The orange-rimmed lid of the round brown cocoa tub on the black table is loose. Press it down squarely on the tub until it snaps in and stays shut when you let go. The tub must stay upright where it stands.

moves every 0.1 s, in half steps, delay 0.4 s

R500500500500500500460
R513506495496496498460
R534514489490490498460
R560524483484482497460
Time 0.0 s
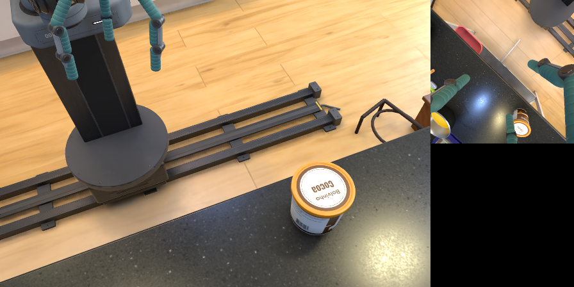C555 R453605364490597480472516595128e423553419

R583532476478476495460
R594538472475472493460
R594538472475472493460
R596538473473472492460
R598540472473472492460
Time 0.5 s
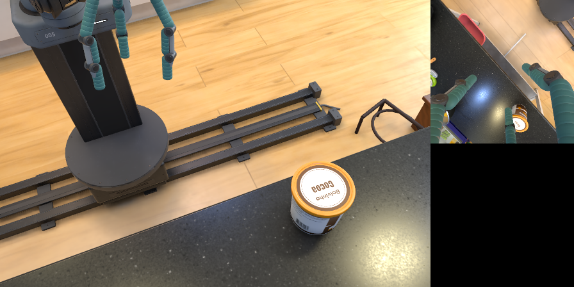C555 R462609361494596471463525590101e425553421

R596540471473470492460
R595540470473470492460
R594540472473472492460
R596542473473470492460
R597542475475470493466
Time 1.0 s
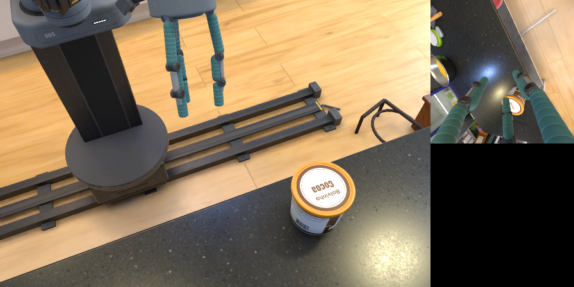C555 R487620354508586450445546569056e432555424

R593544474475472493500
R592546476475472493500
R591548477477474492500
R584548479483478494500
R573546480486484496500
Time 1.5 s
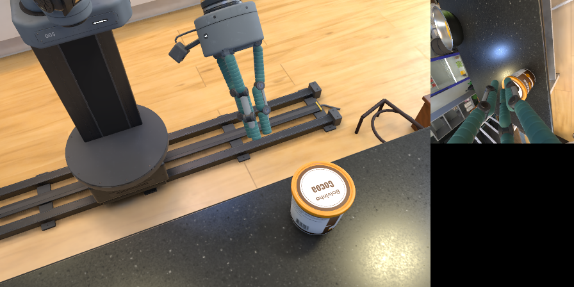C555 R513631346528571435433563540011e442561422

R556538483491490496500
R542530488
R524518491
R511508496
hold
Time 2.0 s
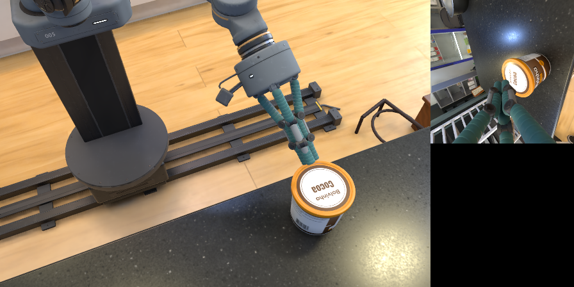C555 R534644341543559432430570517002e455573417

hold
hold
R501502498
R509508491
R516516483
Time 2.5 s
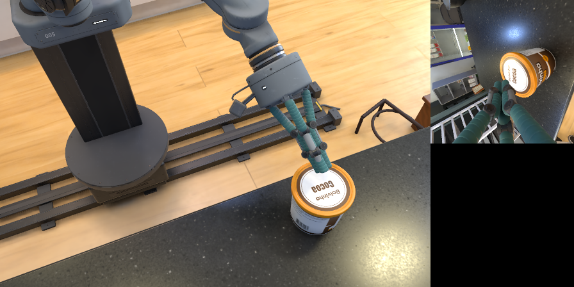C555 R539647339544558431431571515002e459579415

R519522482
R516526488
R507524494
R503522499
R500524500
R500524500
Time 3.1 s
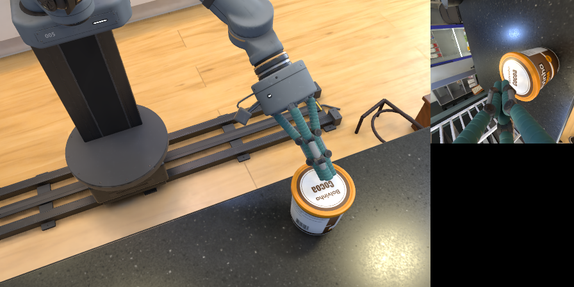C555 R541650337544558431431571516002e462584413

R500530500
R500536500
R500538500
hold
hold
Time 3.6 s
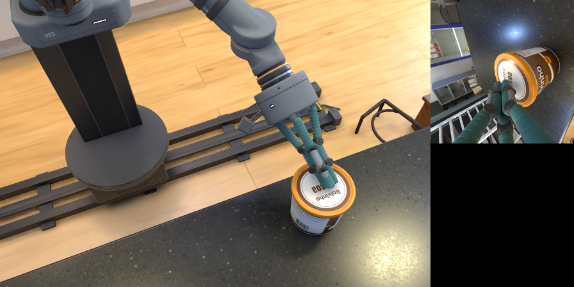C555 R543655336545557431432572514002e464588412

R500546500
R500552500
hold
R501550498
hold
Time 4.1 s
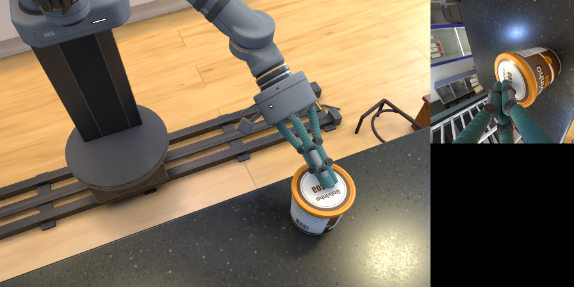C555 R543655336545555430432572514002e464589412

hold
R500524500
R500496500
R496464505
R492430514500500500540
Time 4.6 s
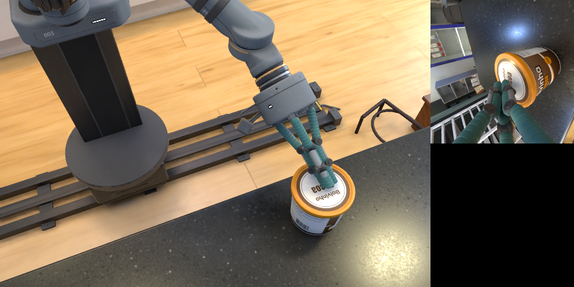C555 R542655336545555430433573513002e464589412

R484418526500500500540
R479428532499500502540
R475442541499500502540
R470450548500502500540
R466458551500502500540
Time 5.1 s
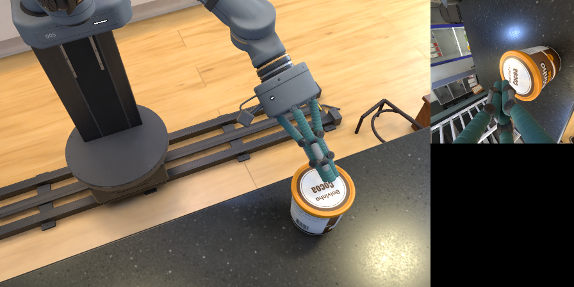C555 R542648337545557431431571515003e462582414

R470470548502500501540
R476482538502500501540
R481490527500502500540
R489496515500502500540
R496498505501500503540
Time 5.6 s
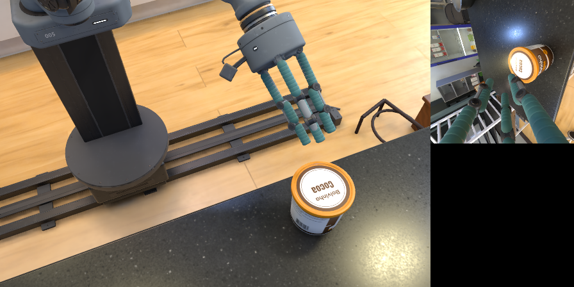C555 R534632349544557431431571515042e453568423

R500502500501500503540
R502502501500500500540
R500502500500500500532
R498500499
hold
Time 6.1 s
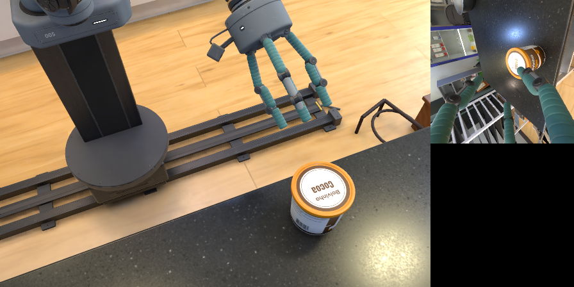C555 R530629355544558431431571515087e448563426

hold
hold
hold
hold
hold
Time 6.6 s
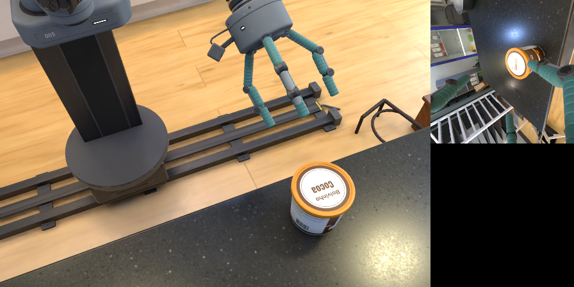C555 R530629355544558431431571515128e448563426

hold
hold
hold
hold
hold
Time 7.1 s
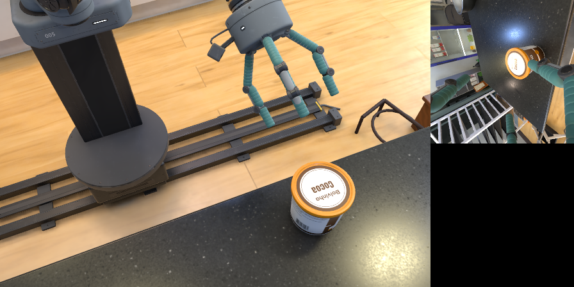C555 R530629355544558431431571515128e448563426

hold
hold
hold
hold
hold
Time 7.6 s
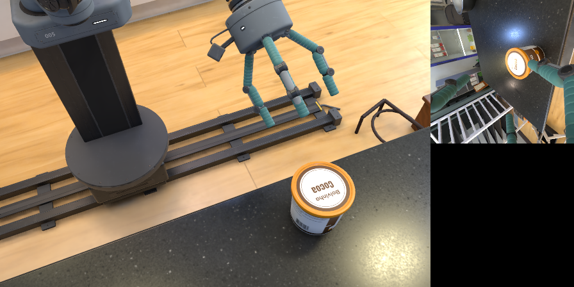C555 R530629355544558431431571515128e448563426

done
